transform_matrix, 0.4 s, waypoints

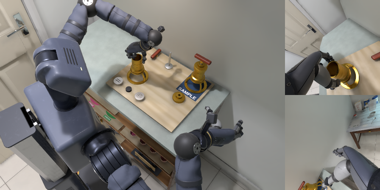R 456 -332 351, 75 56 -36, 51 -83 -22, 96, tips 15 -12 123, 21 106 124, 4 106 125, -13 107 122, -28 104 102. L 491 227 157, 0 0 -100, 36 -93 0, 64, tips 15 -7 125, 24 -86 125, 7 -86 125, -10 -40 66, -21 -39 60. Base. Camera -1 -492 1030, 35 47 -81, 80 -59 0
right matrix: 0.422 0.512 0.748 0.456 0.014 -0.829 0.559 -0.332 0.907 -0.225 -0.357 0.351; gripper: 0.096; thumb: 0.015 -0.012 0.123; index: 0.021 0.106 0.124; middle: 0.004 0.106 0.125; ring: -0.013 0.107 0.122; little: -0.028 0.104 0.102
left matrix: 0.935 0.355 0.005 0.491 0.355 -0.935 0.003 0.227 0.005 -0.001 -1.000 0.157; gripper: 0.064; thumb: 0.015 -0.007 0.125; index: 0.024 -0.086 0.125; middle: 0.007 -0.086 0.125; ring: -0.010 -0.040 0.066; little: -0.021 -0.039 0.060
base: 0.000 0.000 0.000

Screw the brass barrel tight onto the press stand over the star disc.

right matrix: 0.421 0.513 0.748 0.456 0.015 -0.829 0.559 -0.331 0.907 -0.224 -0.357 0.352
left matrix: 0.927 0.375 0.001 0.491 0.375 -0.927 0.003 0.228 0.002 -0.002 -1.000 0.157; gripper: 0.062; thumb: 0.015 -0.008 0.125; index: 0.024 -0.084 0.125; middle: 0.007 -0.084 0.125; ring: -0.010 -0.040 0.065
